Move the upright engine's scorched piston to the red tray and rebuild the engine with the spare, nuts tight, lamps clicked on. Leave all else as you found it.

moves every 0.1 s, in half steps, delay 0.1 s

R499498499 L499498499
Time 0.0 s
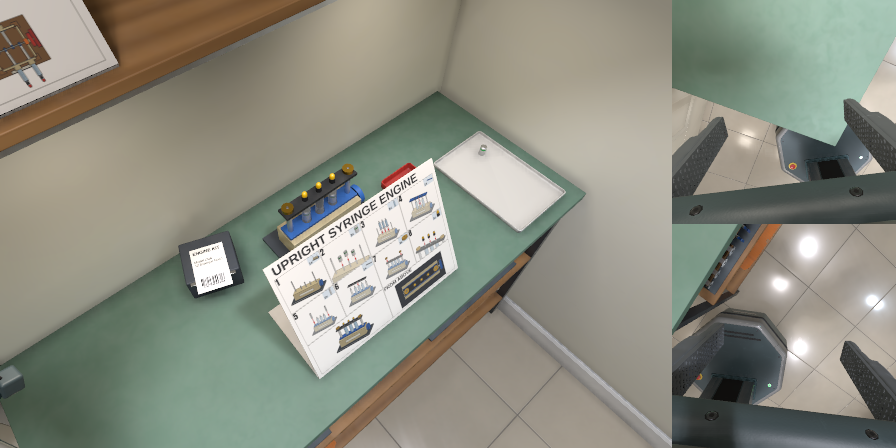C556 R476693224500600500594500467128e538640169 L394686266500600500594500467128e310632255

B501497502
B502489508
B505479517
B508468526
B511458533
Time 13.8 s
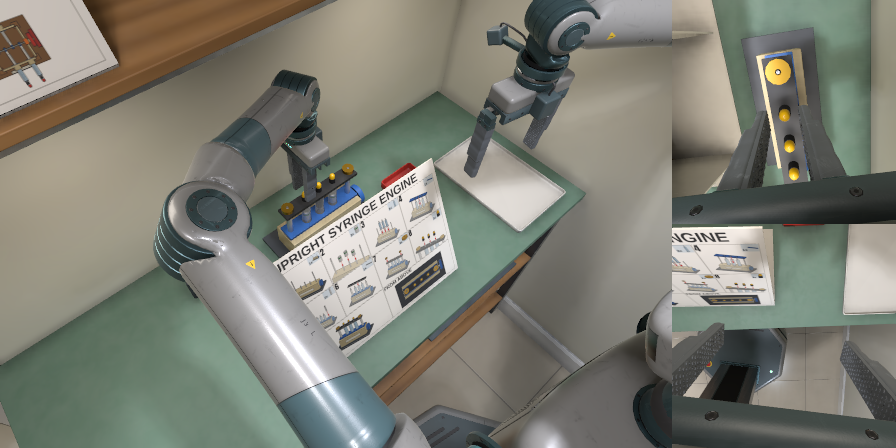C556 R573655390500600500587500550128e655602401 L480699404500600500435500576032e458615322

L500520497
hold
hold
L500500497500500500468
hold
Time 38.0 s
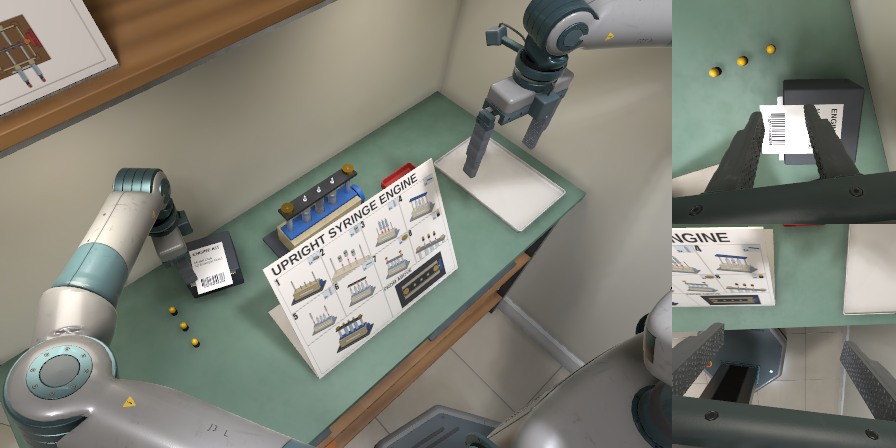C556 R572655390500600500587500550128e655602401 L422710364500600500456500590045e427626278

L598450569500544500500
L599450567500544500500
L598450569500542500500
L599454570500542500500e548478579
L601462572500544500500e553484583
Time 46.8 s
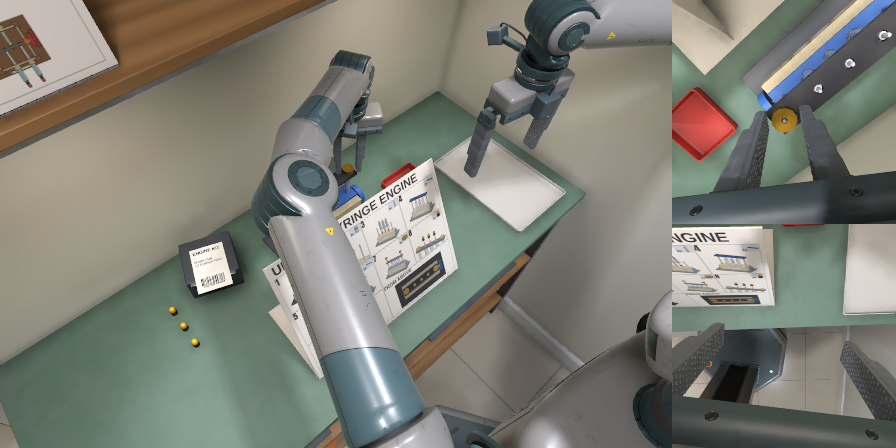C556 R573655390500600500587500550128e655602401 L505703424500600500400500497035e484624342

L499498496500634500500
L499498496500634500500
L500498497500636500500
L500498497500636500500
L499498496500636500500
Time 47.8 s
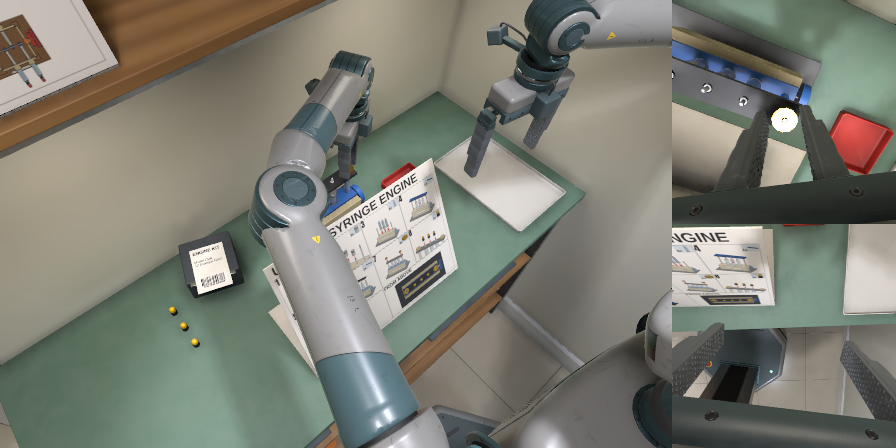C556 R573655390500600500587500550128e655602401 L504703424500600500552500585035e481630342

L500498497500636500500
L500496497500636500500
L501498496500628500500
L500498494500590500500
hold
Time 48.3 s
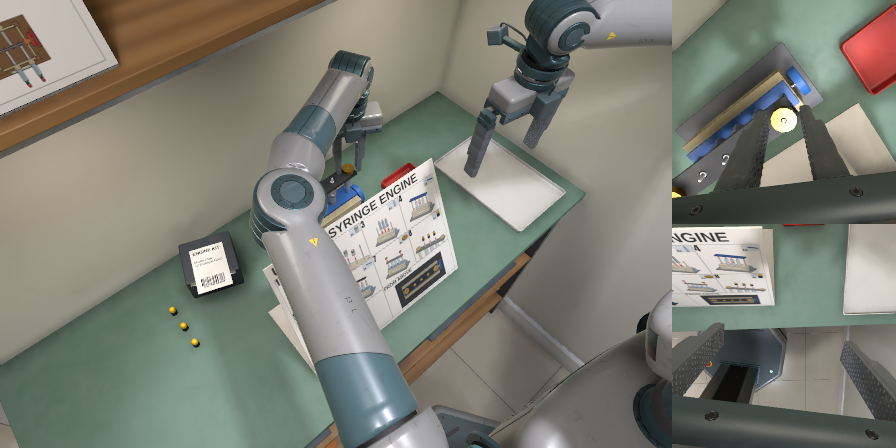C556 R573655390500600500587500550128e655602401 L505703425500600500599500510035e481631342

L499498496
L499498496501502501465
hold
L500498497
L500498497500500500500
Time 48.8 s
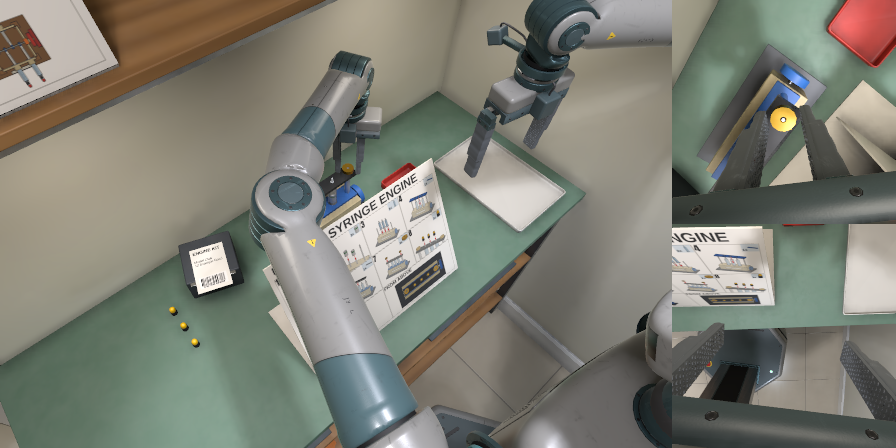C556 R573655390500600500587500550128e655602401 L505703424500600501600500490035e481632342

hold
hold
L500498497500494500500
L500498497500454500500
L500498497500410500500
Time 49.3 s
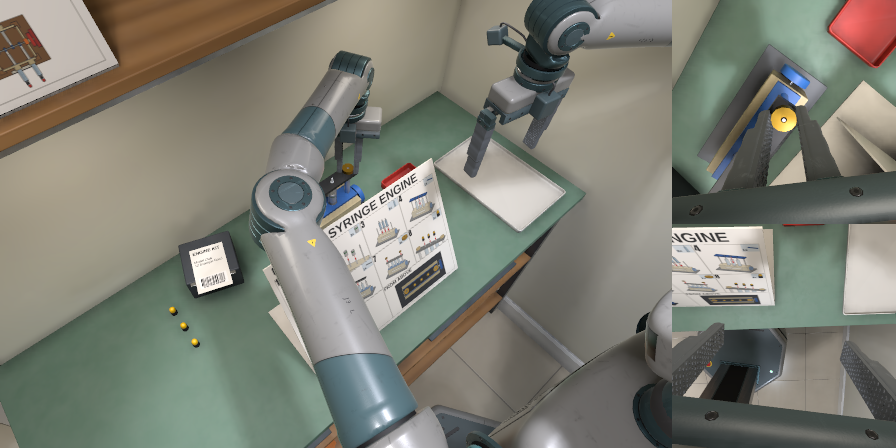C556 R573655390500600500587500550128e655602401 L504703424500600500600500491027e481632342

L500498497500380500500
L500498497500370500500e513492504
L500498497500366500500
L500498497500364500500
L499498496501364499500
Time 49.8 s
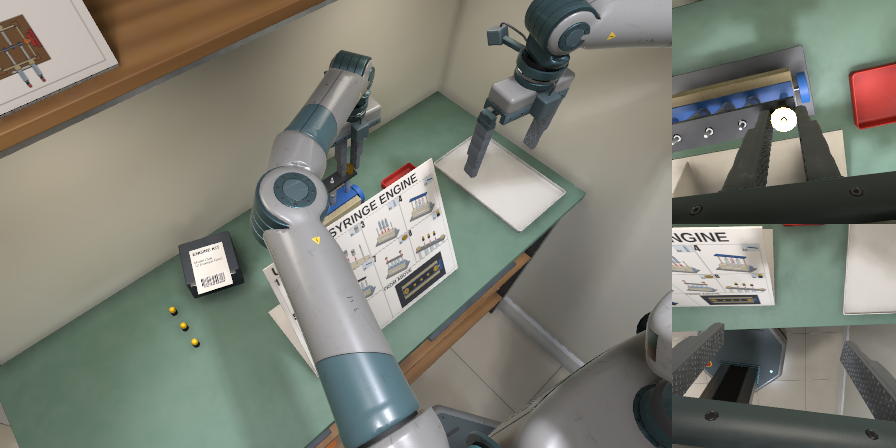C556 R573655390500600500587500550128e655602401 L505703424500600500567500574027e482629342

L499498496501364499500
L499498496500364500500
L499498496500364500500
L499500496500366500500
L499500496500366500500e511492503
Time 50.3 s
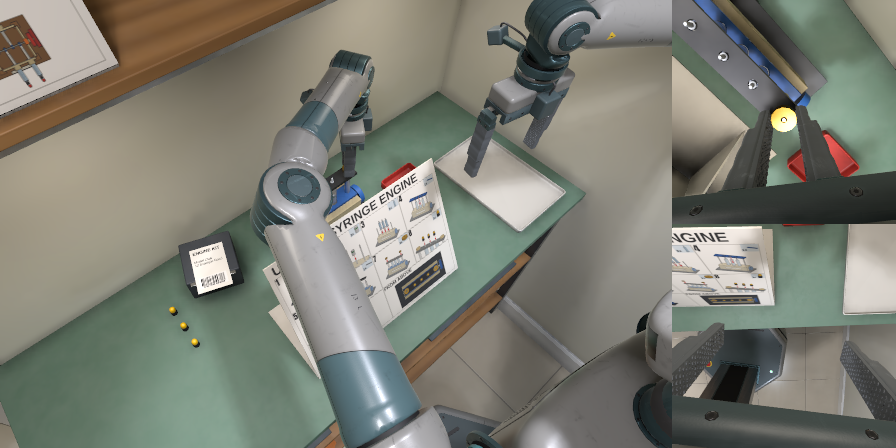C556 R573655390500600500587500550128e655602401 L505703425500600500471500596027e483628342

L499500496501364501500
L499500496501364501500
L500500494500364500500
L500500494500364500500
L500500494500364500500
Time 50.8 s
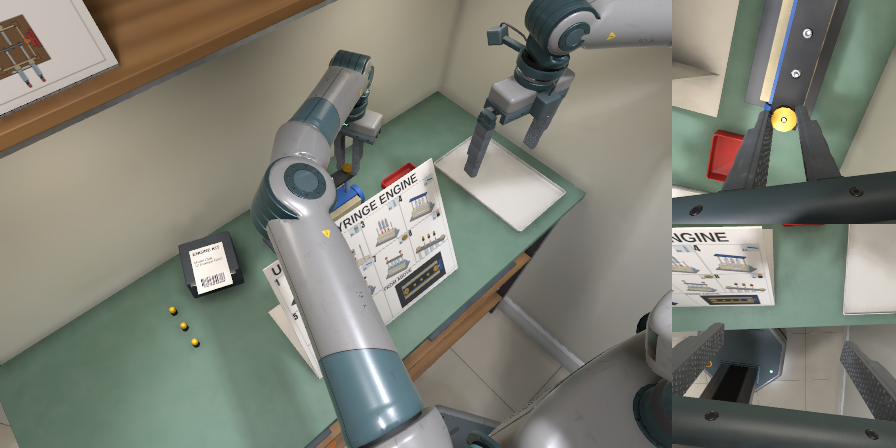C556 R573655390500600500587500550128e655602401 L505703425500600500403500524027e484625342

L500500494500364500500e514488503
L500500494500366500500
L500500494500366500500
L500500494500366500500
L500500494500364500500
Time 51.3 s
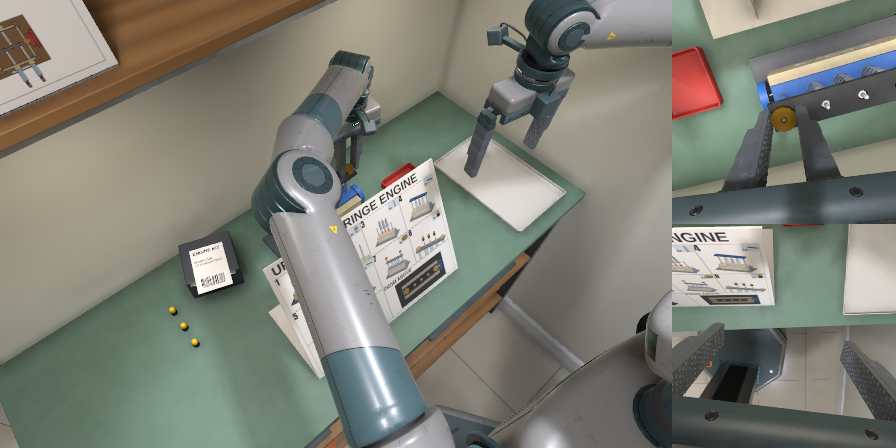C556 R573655390500600500587500550128e655602401 L504703425500600500429500430027e486621342

L500500494500364500500
L501500496500364500500
L501500496500364500500
L501500496500364500500
L501500496500366500500e523490506
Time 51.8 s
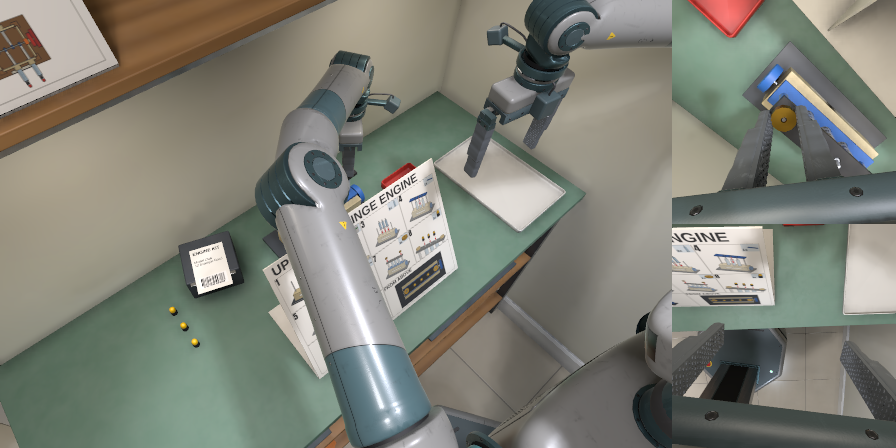C556 R573655390500600500587500550128e655602401 L504703424500600500524500403027e488617342

L501500496500372500500
L501500496500410500500
hold
hold
hold
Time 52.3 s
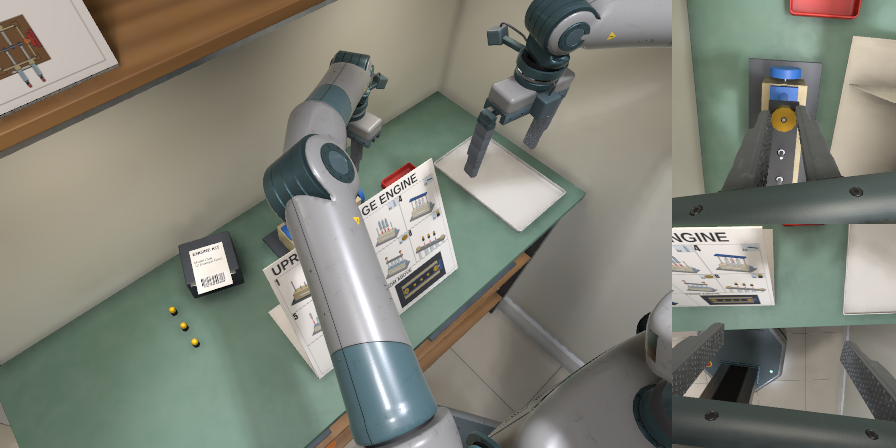C556 R573655390500600500587500550128e655602401 L504703424500600500581500441027e491615342

hold
L501500496501500499510
L501500496501500499509
L500500497
hold
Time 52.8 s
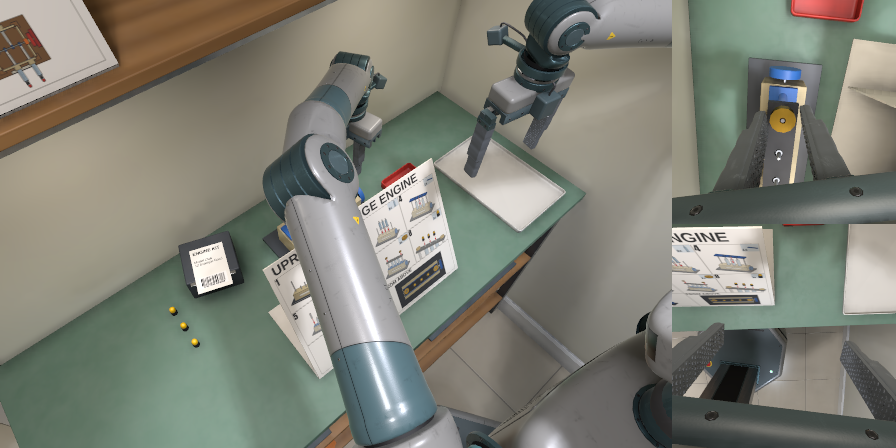C556 R573655390500600500587500550128e655602401 L505703424500600500581500442036e490615342

L497496497500508500500
L499496496500546500500
L500498497500590500500
L500498497500622500500
L499500496500632500500
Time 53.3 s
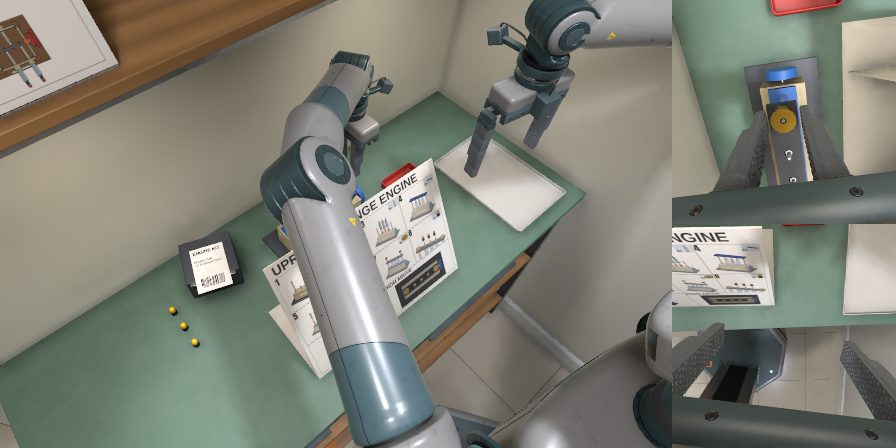C556 R573655390500600500587500550128e655602401 L505703424500600500550500413036e489617342

L499498496500634500500
L499498496501634501500
L500498497501636501500
L500498497500636500500
L500498497500636500500e499520504
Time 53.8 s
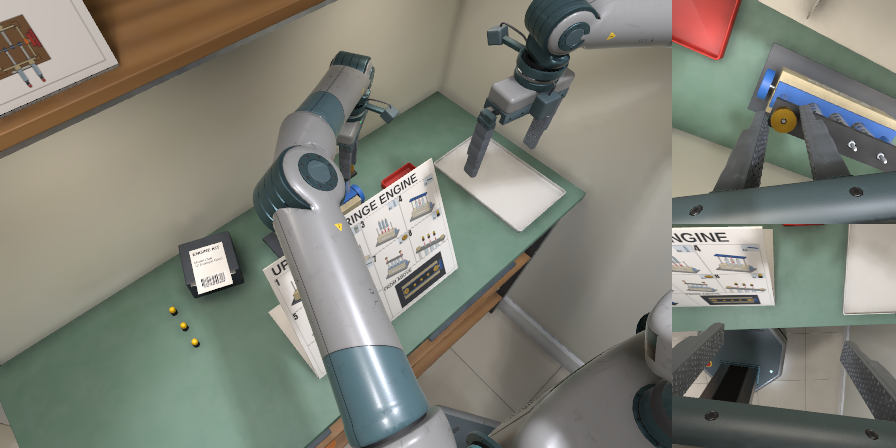C556 R573655390500600500587500550128e655602401 L505703424500600500451500413036e486621342

L499498496500634500500
L499498496500634500500
L499498496500636500500
L500498497500636500500
L500498497500636500500
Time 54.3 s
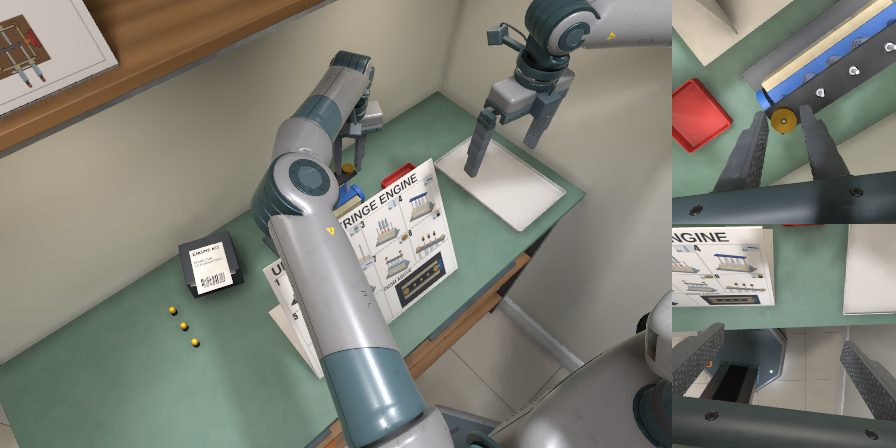C556 R573655390500600500587500550128e655602401 L504703424500600500400500497036e484624342

L500498497500634500500
L499498496500634500500
L499498496500636500500
L499498496500636500500
L499500496500636500500e503516506
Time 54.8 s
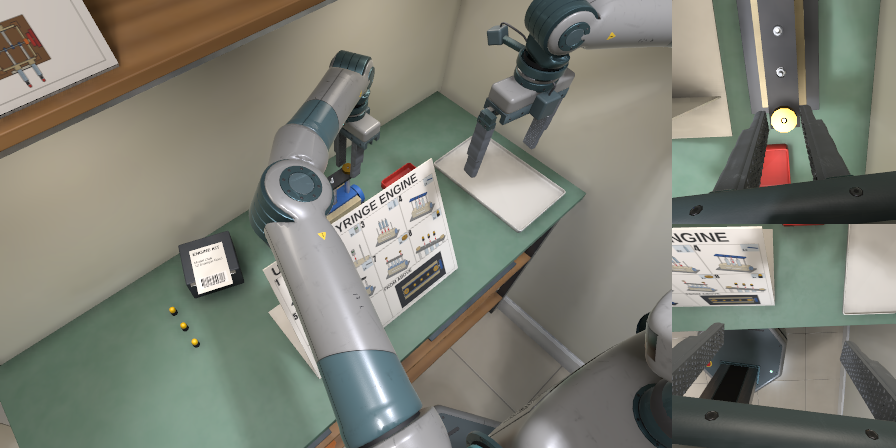C556 R573655390500600500587500550128e655602401 L504703424500600500437500578036e483627342

L501498496500634500500
L500498497500634500500
L500498497500636500500
L500498497500636500500
L499498496500636500500
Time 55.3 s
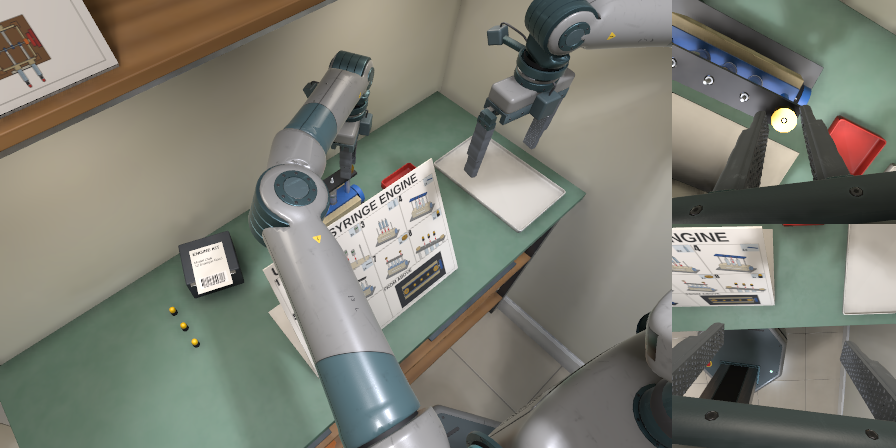C556 R573655390500600500587500550128e655602401 L504703424500600500534500594036e482629342

L500498494500634500500
L500498497500634500500
L500498497500636500500
L500498497499628501500e511506506
L500498497501590501500
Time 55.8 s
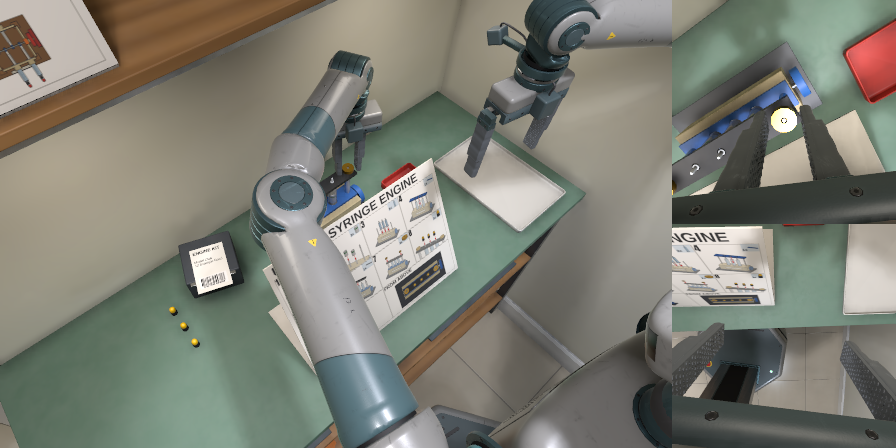C556 R573655390500600500587500550128e655602401 L504703424500600500599500510036e481632342

L500498497501546501500
hold
L499498496500502500465
L499498496500500500500
hold
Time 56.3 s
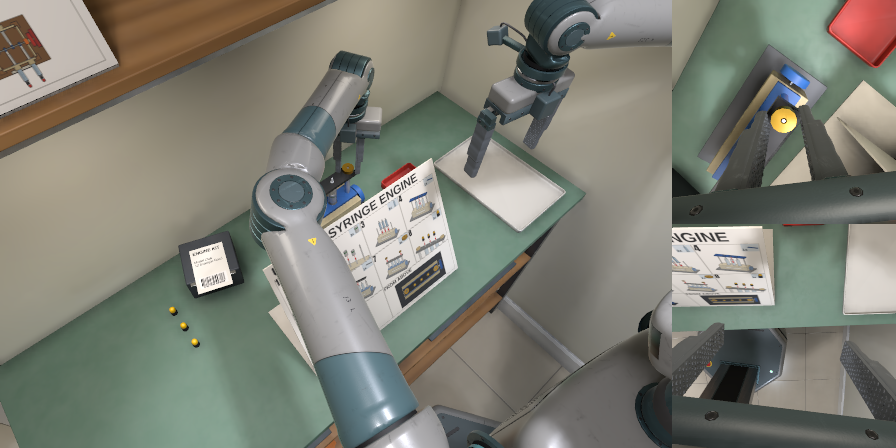C556 R573655390500600500587500550128e655601401 L504703425500600500599500490027e481631342

hold
L500498494500492500500
L500498494500454500500
L500498494500410500500
L501498496500380500500
L501498496500368500500
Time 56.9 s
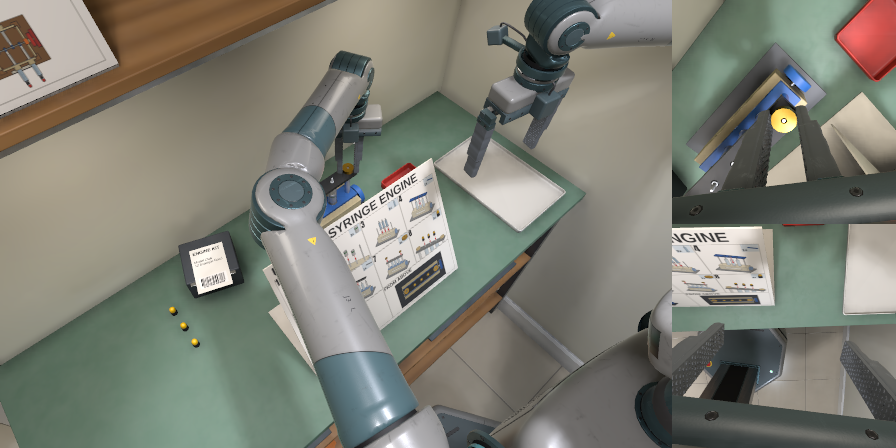C556 R573655390500600500587500550128e655601401 L504703425500600500597500522027e481631342

L500498497500364500500
L499498496500364500500
L499498496500364500500
L499498496500366500500e513490501
L499498496501366499500
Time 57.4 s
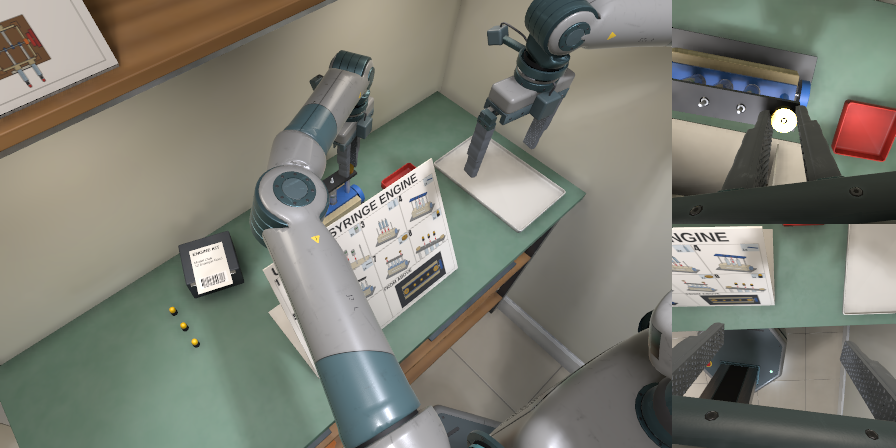C556 R573655390500600500587500550128e655601401 L504703425500600500541500591027e482630342

L500498494501364499500
L500498494500364500500
L500498494500364500500
L500498494500364500500
L500498494500364500500
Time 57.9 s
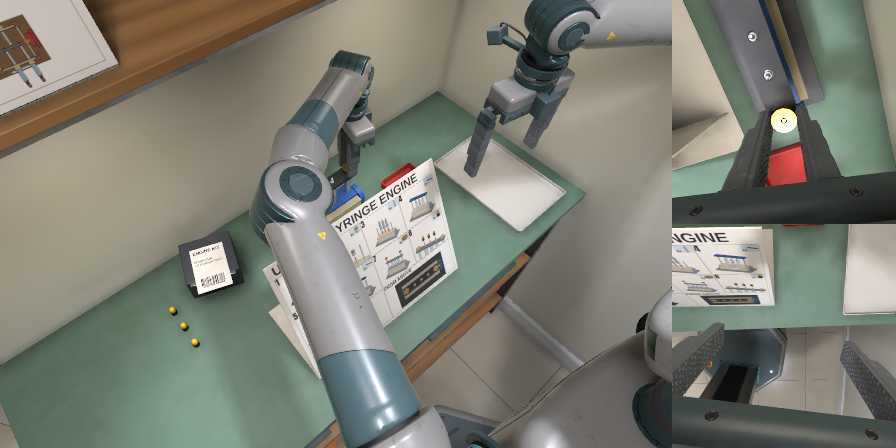C556 R573655390500600500587500550128e655602401 L504703425500600500443500582027e483627342

L500498494500364500500
L500498494500366500500
L500498494500366500500e516486504
L500498494500366500500
L500498494500364500500
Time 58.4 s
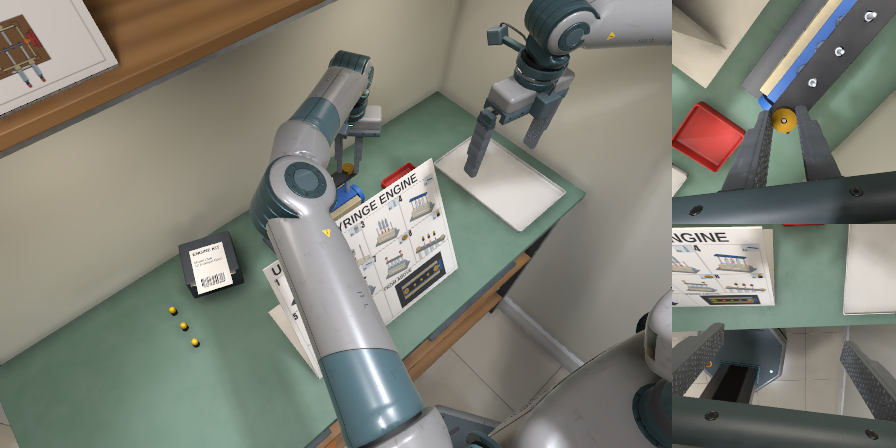C556 R573655390500600500587500550128e655602401 L504703425500600500400500494027e484624342

L500498494500364500500
L500498494500364500500
L500498494500364500500
L500498494500364500500
L500498494500364500500
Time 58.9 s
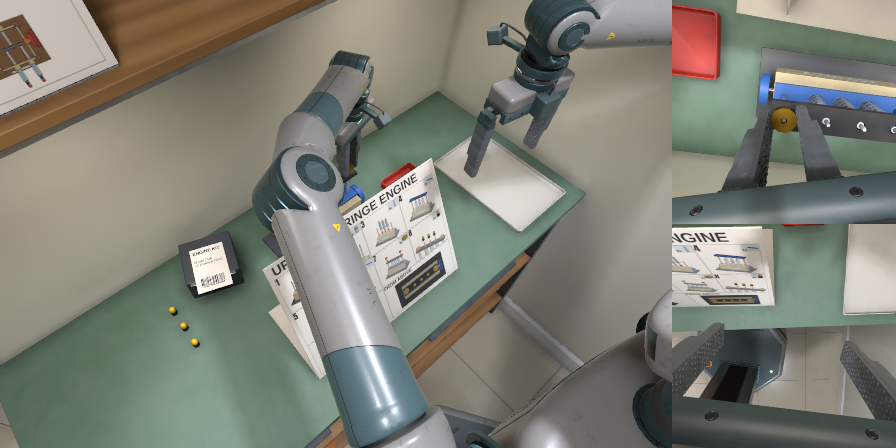C556 R573655390500600500587500550128e655602401 L504703425500600500463500407027e486620342

L500498494500366500500
L500498494500366500500
L501498496500366500500
L501498496500372500500
L501500496500410500500
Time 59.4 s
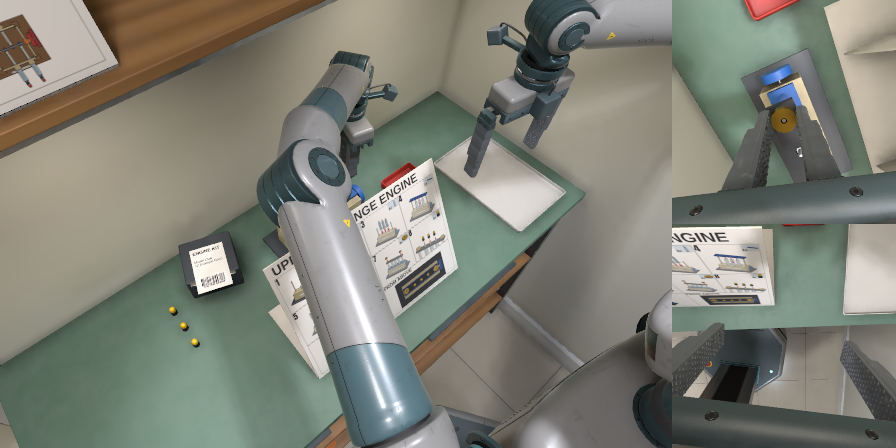C556 R573655390500600500587500550128e655602401 L504703425500600500552500415027e488617342

L500500494500454500500
hold
L500500494500496500500
hold
hold
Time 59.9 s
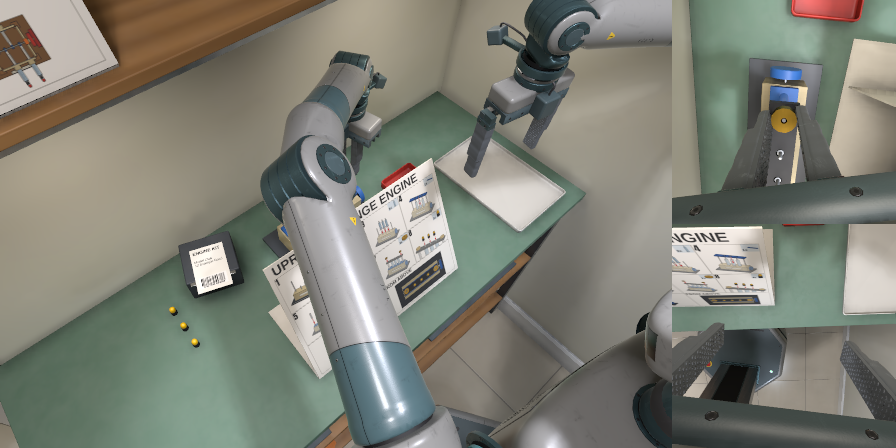C556 R573655390500600500587500550128e655602401 L504703425500600500581500442027e490615342

L500500494500502500510
L501500496500502500508
hold
hold
L497496497500508500500
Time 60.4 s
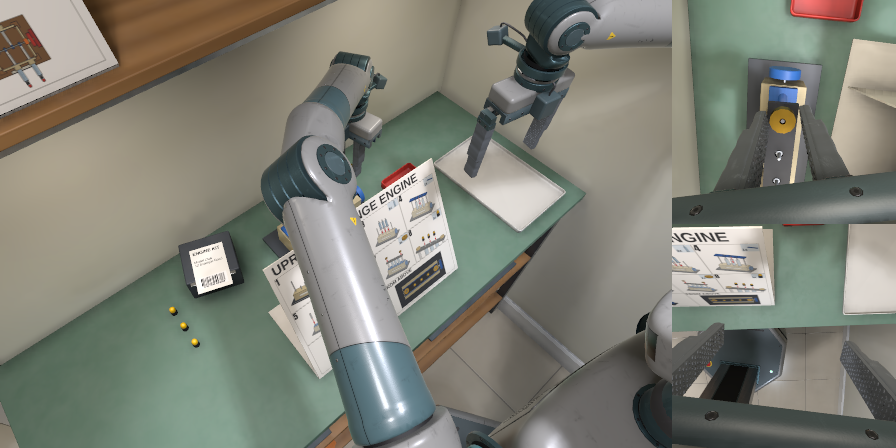C556 R573655390500600500587500550128e655602401 L505703424500600500581500442035e490616342

L497498497500546500500
L499498496500588500500
L499498496500620500500e494520503
L499498496500632500500
L500496497500634500500
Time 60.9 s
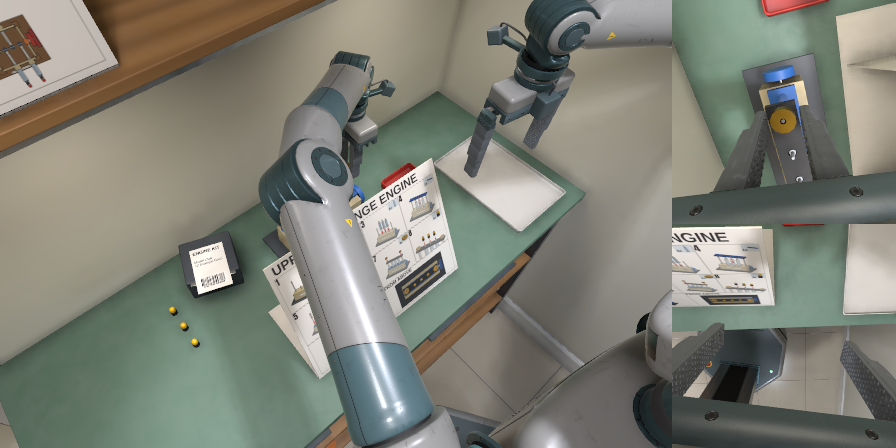C556 R573655390500600500587500550128e655602401 L505703424500600500550500413035e488617342

L500498497500636500500
L500498497500636500500
L499498496501636499500
L499498496501634499500
L499498496501634499500
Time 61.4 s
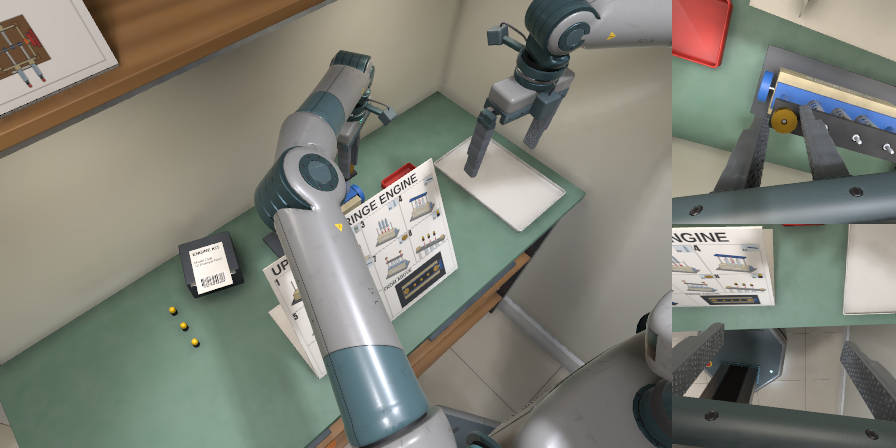C556 R573655390500600500587500550128e655602401 L505703424500600500443500418035e485622342

L500500497501636501500
L500498497501636501500
L500498497500636500500e501516501
L500498497500634500500
L499498496500634500500
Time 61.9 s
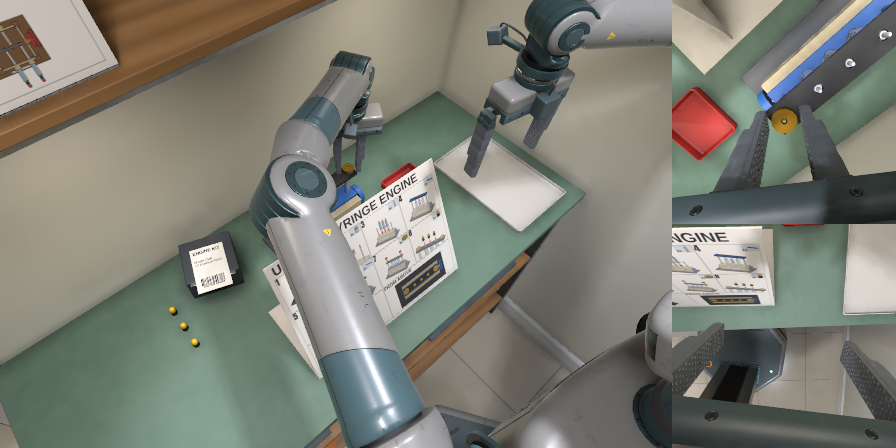C556 R573655390500600500587500550128e655602401 L505703424500600500400500497035e484624342

L499498496500636500500
L499498496500636500500
L500498497500636500500
L500498497500634500500
L500498497500634500500
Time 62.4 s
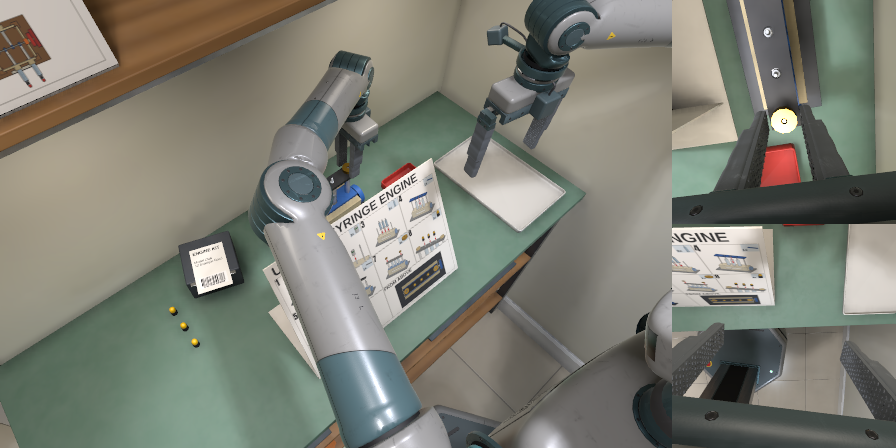C556 R573655390500600500587500550128e655602401 L505703424500600500454500589035e482628342

L499498496500634500500
L499498496500636500500
L500498494500636500500
L501498496500636500500e507508504
L500498497500636500500
